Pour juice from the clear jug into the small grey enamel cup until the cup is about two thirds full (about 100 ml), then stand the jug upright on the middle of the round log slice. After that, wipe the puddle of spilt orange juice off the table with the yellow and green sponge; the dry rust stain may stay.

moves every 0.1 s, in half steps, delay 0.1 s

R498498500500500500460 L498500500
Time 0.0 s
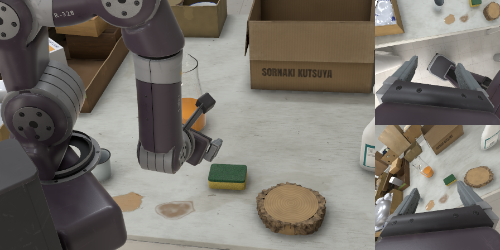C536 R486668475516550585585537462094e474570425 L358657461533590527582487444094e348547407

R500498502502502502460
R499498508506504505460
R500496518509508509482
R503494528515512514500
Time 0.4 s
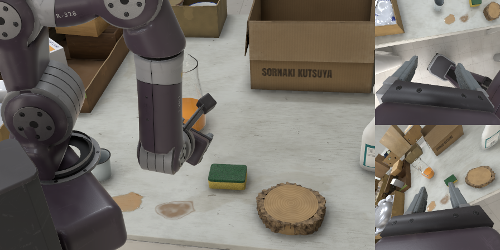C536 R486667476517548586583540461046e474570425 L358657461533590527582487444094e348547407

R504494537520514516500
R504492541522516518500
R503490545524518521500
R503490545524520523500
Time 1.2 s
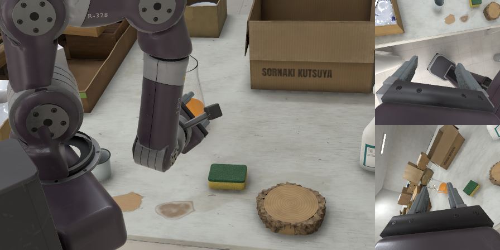C536 R488665494528527592555574461047e479580441 L358657461533590528582487444094e348547407

R500490538524520523500
R498492538524520523500 L498498498
R498492540524518521500
R496492538524518521500
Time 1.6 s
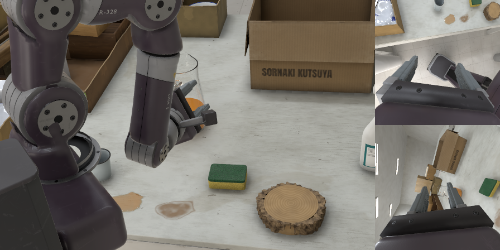C536 R488664503538516591537588469047e475586453 L358657461533590527582487444094e348547407

R496492538524520523500
R496492536524520523500
R494492536524518521500
R492494535524518521500
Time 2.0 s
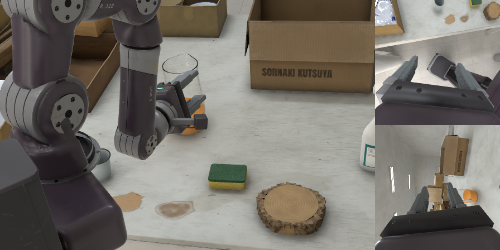C536 R488662512550507587516597483047e464590469 L358657461533590527582487444094e348547407

R492494535524520523500
R492494533524520523500
R492492533524520523500
R493494531524518523500
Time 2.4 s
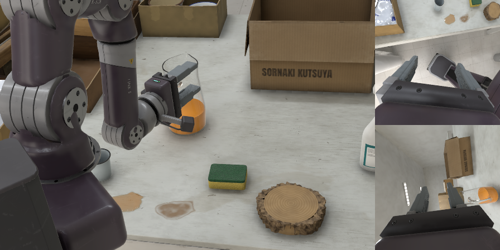C536 R487662519559502580500600498047e455592476 L358657461533590527582487444094e348547407

R491494531524518523500
R491494531522520520500
R489494531522520520500
R487496529522518522500
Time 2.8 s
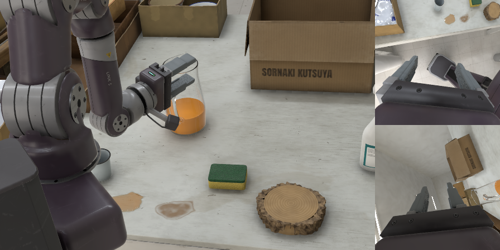C536 R485661527570499571485597516047e444593481 L358657461533590527582487444094e348547407

R487496529524518523500
R487494529524518523500
R487496529522518522500
R485496529522518522500
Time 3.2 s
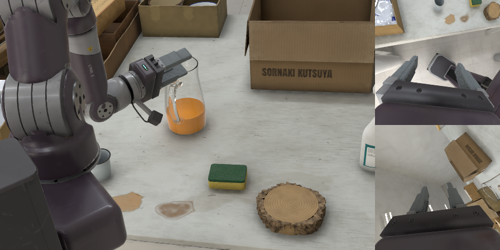C536 R482660535581501559471588538047e435593484 L358657461533590527582487444094e348547407

R483496528522518522500
R483496528524518523500
R483498526524518523500
R481498526522518522500
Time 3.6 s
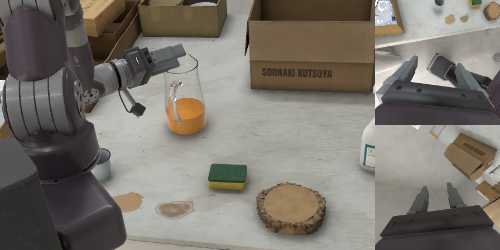C536 R478660541588506548464574557047e429594487 L358657461533590527582487444094e348547407

R481498526522518522500
R479496526524518521500
R477498528524518521500
R477498528524518523500
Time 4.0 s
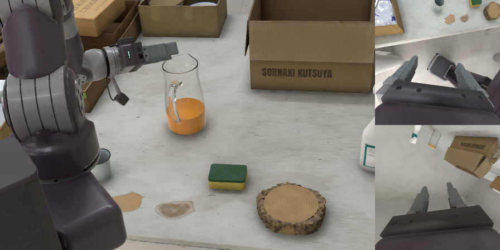C536 R474660547592512538463559571047e426594489 L358657461533590527582487444094e348547407

R475498526524518523500
R475498526524516523500
R475498526522516522500
R473498525522518522500
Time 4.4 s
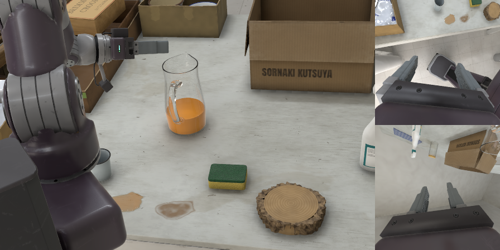C536 R469660554593523527466537586047e423596492 L358657461533590527582487444094e348547407

R471498527524518523500
R471500527524518523500
R469500525524518523500
R469498525524518521500
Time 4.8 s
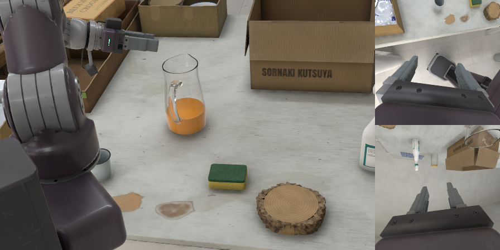C536 R463661560592534520473518595047e421598495 L358657461533590527582487444094e348547407

R469498525522518520500
R467500523522516522500
R467498523522516522500
R470498521520516518500
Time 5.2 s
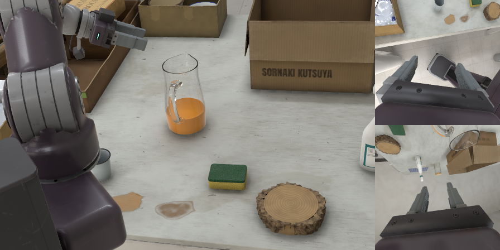C536 R456661565588545514485498599047e419601498 L358657461533590527582487444094e348547407

R476498516517512514500
R485498510511506509500
R491498505507504507500
hold
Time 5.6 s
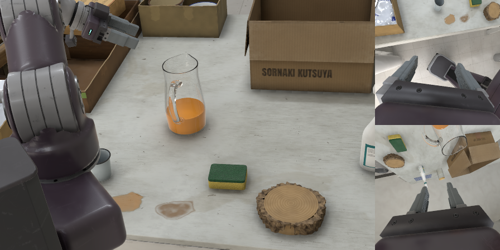C536 R451661569584552512494487599047e417605500 L358657461533590527582487444094e348547407

hold
hold
hold
R500496496
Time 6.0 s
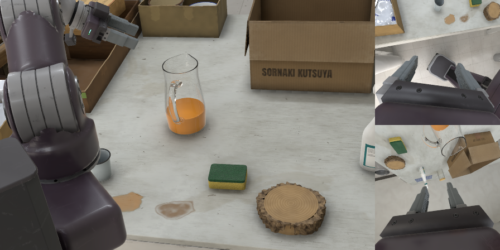C536 R451661569584553512495486599047e417605500 L358657461533590527582487444094e348547407

R499494494
hold
hold
hold
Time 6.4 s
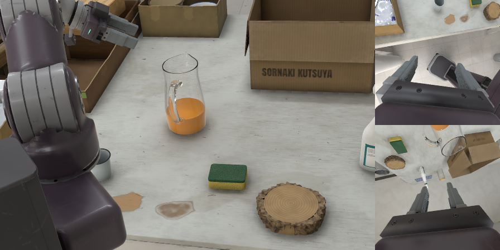C536 R451661569584553512494486599047e417604500 L358657461533590527582487444094e348547407

R500498496
R500502496 L500504498
R500512496e500522498 L500514496e500516502
R500524496e500534498 L500526496e500530500
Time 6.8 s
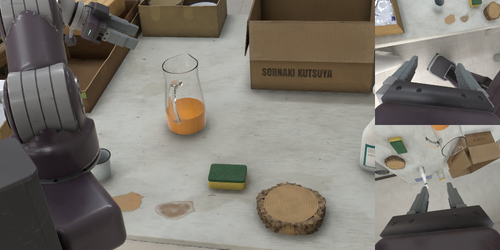C536 R451662569584553512495486599047e417606500 L358658461533590527582487444094e348548407

R500534496e500540500 L498536496e500540500
R498540498e498546502 L498544498e498544504
R498550498e498552502 L500552498e497550508
R498550498e500552502 L500550498e499550506
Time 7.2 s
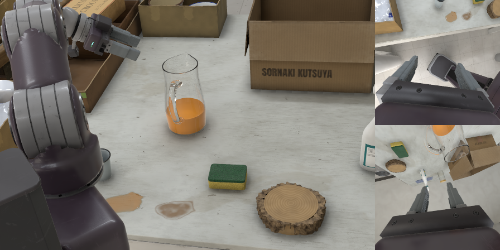C536 R451672569584553512495486599047e417616500 L358668461533590527582487444094e348557408

R500546496e500548500 L500546496e500548502
R500540496e500546500 L498542496e500544500
R500538496e500544500 L498540496e500544500
R500540496e500544500 L500540496e500544500
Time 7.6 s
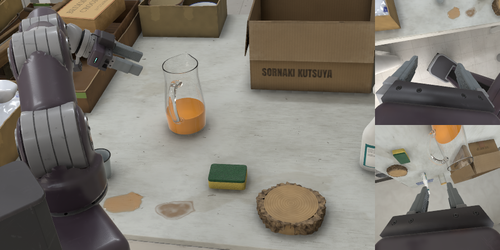C536 R451682569584553512495486599047e417625500 L358678461533590527582487444094e348567408

R498540498e500546502 L500542498e500544502
R498540498e498546502 L498542498e500544502
R500540498e500546500 L498542498e500544502
R500540496e500544500 L500540498e500542500
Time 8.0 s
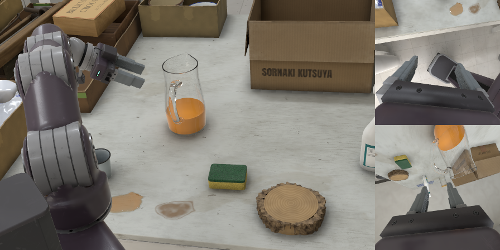C536 R451692569584553512495486599047e417635500 L358688461533590527582487444094e348577408

R500540496e500544500 L500542496e500544502
R498542496e498546500 L500544496e500544502
R498540498e500546500 L498542498e500544502
R500538498e500544502 L498540498e500542500
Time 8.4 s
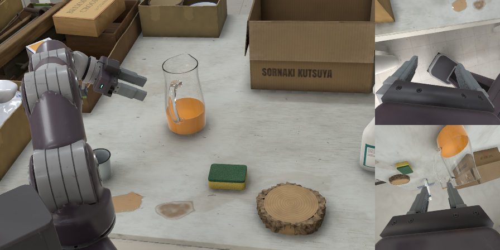C536 R451700569584553512495486599047e417642500 L358696461533590527582487444094e348584408

R500538498e500544500 L500540498e500542500
R500536496e500542500 L500538496e500542498
R500530496e500536500 L500530496e501536494
R500520496e500528500 L500520498e501528494
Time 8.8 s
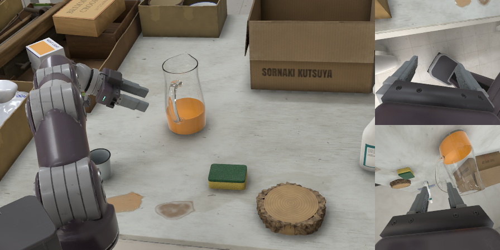C536 R451710569584553512495486599047e417653500 L358705461533590527582487444094e348595407

R498508498 L498510498
R498500498 L498502498
hold
hold
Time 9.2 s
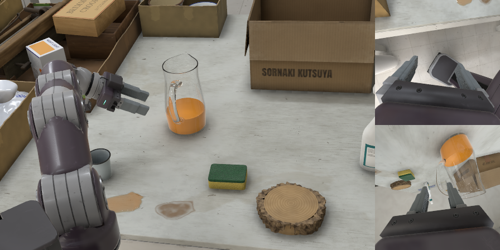C536 R451711569584553512495486599047e417655500 L358707461533590527582487444094e348597406

hold
R510502499
R522506500
R538510504
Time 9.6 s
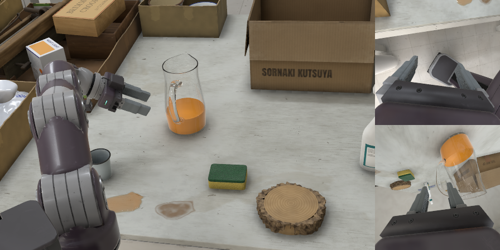C536 R453712569584553512495486599047e419655500 L358707461533590527582487444094e348597407

R548516505500498500500
R552520505
R548522503
R546520503
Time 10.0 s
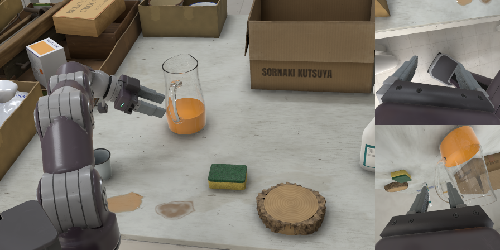C536 R464716571584553512494486599047e424657501 L358707461533590527582487444094e348597407

R544520505
R536518504500500498500
R528514501
R516506500
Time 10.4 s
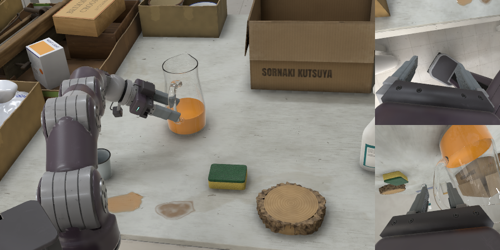C536 R472721572584553512494487599047e428662503 L358707461533590527582487444094e348597407

R506500499
hold
hold
R500496498500500500497
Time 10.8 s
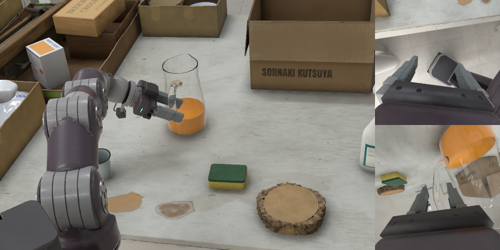C536 R473721572584552512494486599047e429662503 L358707461533590527582487444094e348597407

hold
R500498496
R498498496502500500497
hold
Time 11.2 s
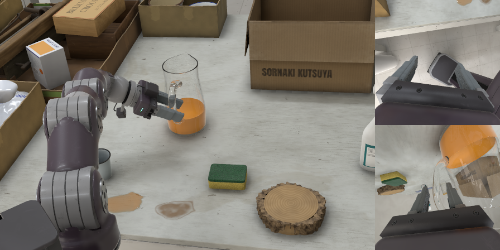C536 R473721572584553512494487599040e429662503 L358707461533590527582487444094e348597407

R500496498500500500497
hold
R500498496500500500497
hold
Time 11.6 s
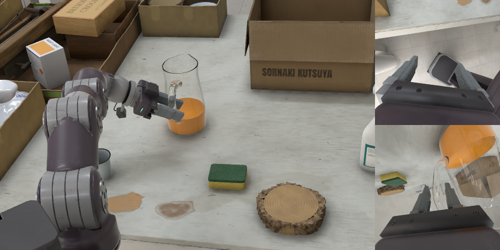C536 R473721572584553512494486599035e429662503 L358707461533590527582487444094e348597407

R498496498500500500497
hold
R500498498500500500497
hold
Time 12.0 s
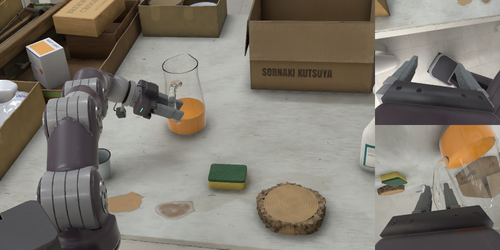C536 R473721572584553512494486599028e429662503 L358707461533590527582487444094e348597407

R500496496500500500497
R498496496
R498498498502500500497
hold
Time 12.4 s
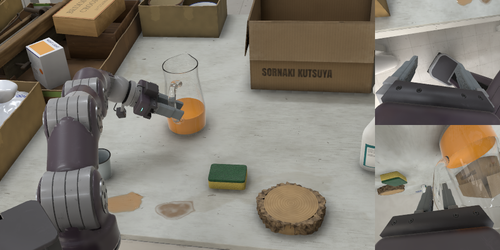C536 R473721572584553513494486599023e429662503 L358707461533590527582487444094e348597407

R500496498500500500497
hold
R500496498
hold
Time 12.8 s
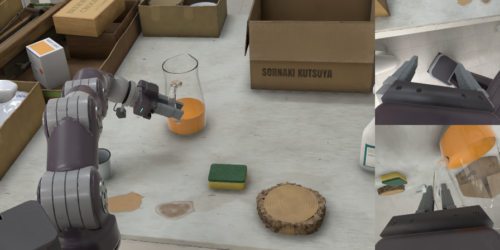C536 R473721572584553512494486599022e429662503 L358707461533590527582487444094e348597407

R506496497
R513496495
R523496494
R529496495
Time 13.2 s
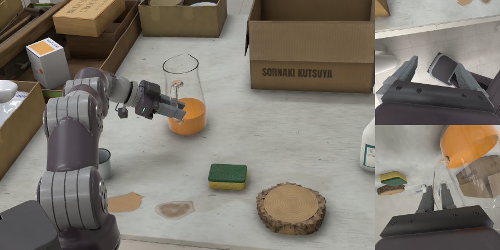C536 R476721572584553512494486599021e430661502 L358707461533590527582487444094e348597407

R530496497
R530496497500500500497
R524496499
R516496500
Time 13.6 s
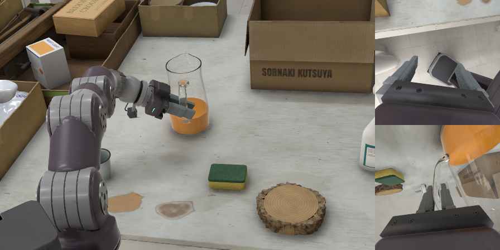C536 R482721571584553512494487599020e433660502 L358707461533590527582487444094e348597407

R508496499
hold
hold
hold
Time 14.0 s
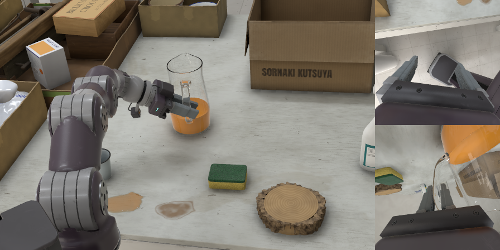C536 R483721571584553512494487599020e435660502 L358707461533590527582487444094e348597407

R498496500502500500490
R498496500502500500490
R498496500500500500490
hold
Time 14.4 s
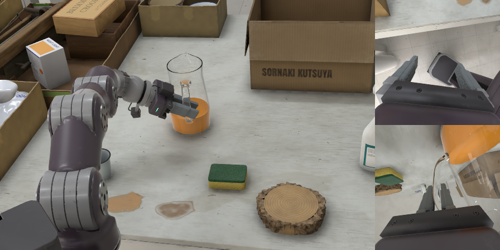C536 R483721571584553512494486599019e435660502 L358707461533590527582487444094e348597407

R498488500
R498478500
R498460500
R498444498 L499498494
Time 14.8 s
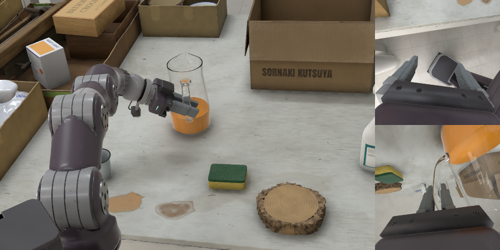C536 R483720572584553511494490599019e435660503 L358707461533590527582487444094e348597407

R496434500
R494430499510500499490
R496444500510500499490
R498464500510500501490
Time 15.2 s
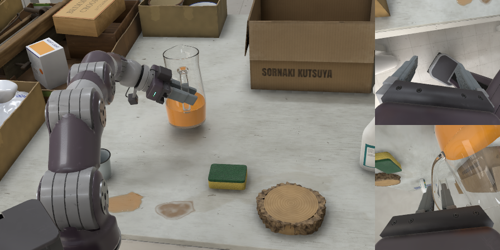C536 R483707572584553511494490599021e434650501 L358707461533590527582487444094e348597406

R498482500
hold
R496488500
hold
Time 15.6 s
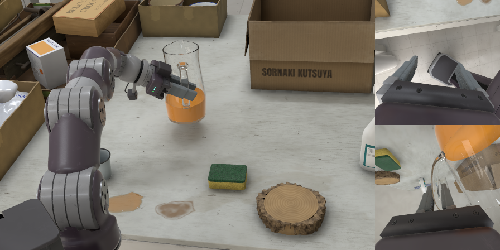C536 R483706572584553510494490599021e434649501 L358707461533590527582487444094e348597406

R496488498512500499500
R498490498514500499500e500506498
hold
hold
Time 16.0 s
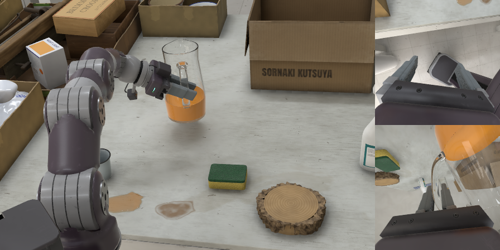C536 R483707572584553512494488599021e434650500 L358707461533590527582487444094e348597406

R496488500510500501500
hold
R496488498510500501500
hold
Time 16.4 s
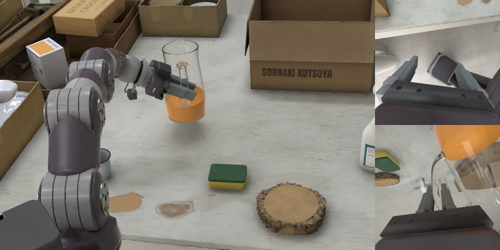C536 R483706572584553512494487599021e434649500 L358707461533590527582487444094e348597406

R498490498
hold
R493488491510498499500
R486484482510496499500
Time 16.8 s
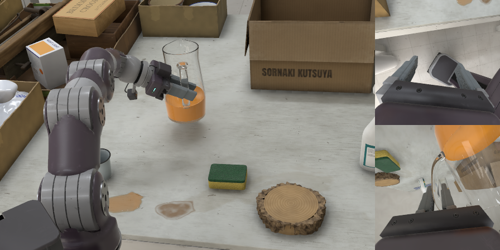C536 R483706571584552513493486599021e434648499 L358707461533590527582487444094e348597406

R475482467506492501500
R469480454502490500500
R462478444498488500500
R458476437492488497500
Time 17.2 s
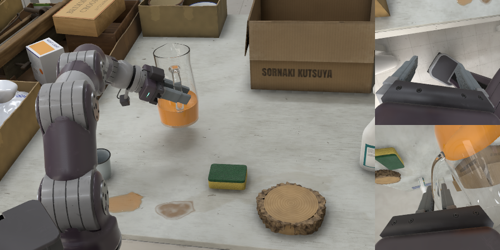C536 R477704562583552518485490598021e431638492 L358707461533590527582487444094e348597406

R460478437484488496500
R462480440481488494500
R466480444479488494500
R469480448477490494500
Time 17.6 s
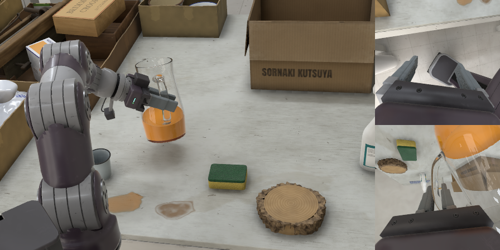C536 R469701550584551517475510596021e427630485 L358707461533590527582487444094e348597406

R469480450477490492500
R469480450477490490500
R469480450475490491500
R471482451475490491500
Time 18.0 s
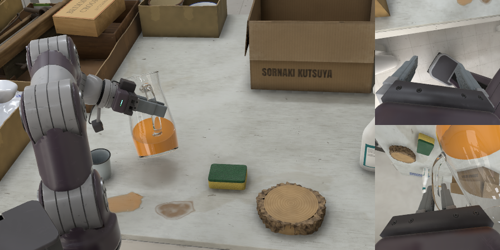C536 R463698540587548513469532589020e423625481 L358707461533590527582487444094e348597406

R471482451475490489500
R471482451475490487500
R471482449473490487500
R471484449473490487500
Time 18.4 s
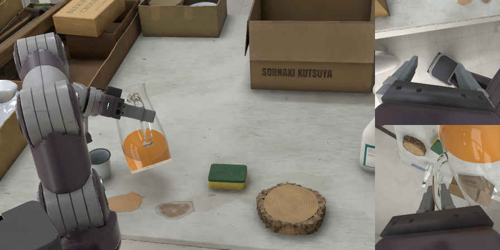C536 R458696530590542511466554577019e419622477 L358707461533590527582487444094e348597406

R469486448475490487500
R469488446475488485500
R469488446475488485500
R469490446475490485500
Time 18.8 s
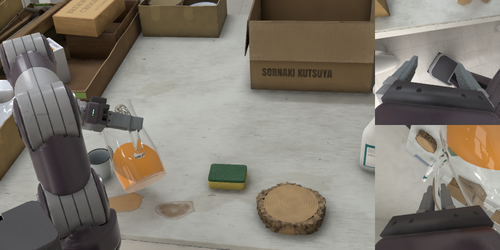C536 R452695521593536512465569563019e416621474 L358707461533590527582487444094e348597406

R473494453479492486500
R478496461481494488500
R485496472487496491500
R490494479493498493500
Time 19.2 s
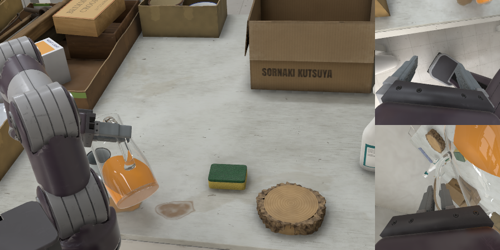C536 R447694513595529513469581550019e410621471 L358707461533590527582487444094e348597406

hold
hold
hold
R498496496496500500500
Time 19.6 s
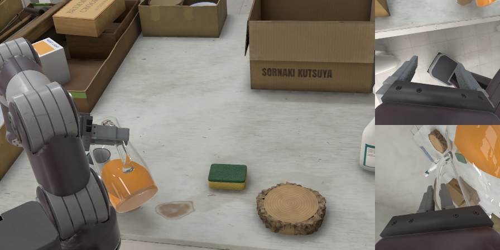C536 R447694511595527513470582548019e410621471 L358707461533590527582487444094e348597406

R496500498492498497500
R494504499492496495500
R494508501494496495500
R494510501492496495500
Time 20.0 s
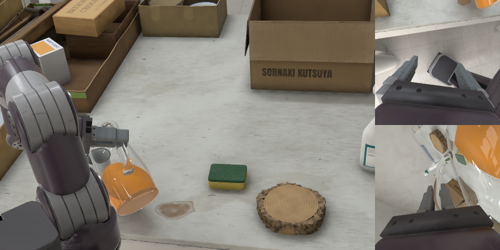C536 R446697512596526514471585543019e408624472 L358707461533590527582487444094e348597406

R494508501490496495500
R492500503492496495500
R491494505493498493500
R493490505493500493500
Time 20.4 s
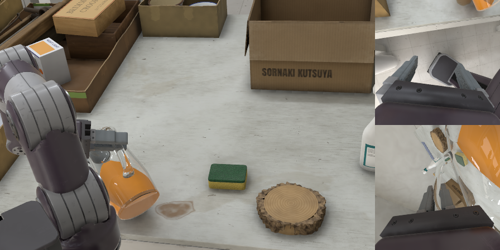C536 R444699513596522514474589537019e406627474 L358707461533590527582487444094e348597406

R496490504492500495500
R494486503492500495500
R494486503492500495500
R494484503494500495500
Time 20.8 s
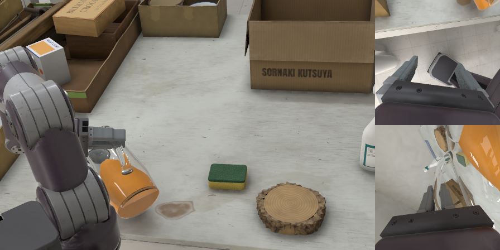C536 R444698515597520513477592532019e406628476 L358707461533590527582487444094e348597406

R496484504494498495500
R496484504492498495500
R496486502494500495500
R496488500496500496500
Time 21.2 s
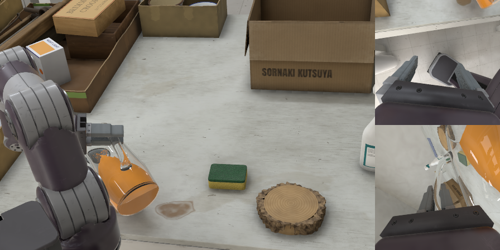C536 R443696516598518512479594528019e405628476 L358707461533590527582487444094e348597406

R496490498
R498490498498500498500
hold
hold
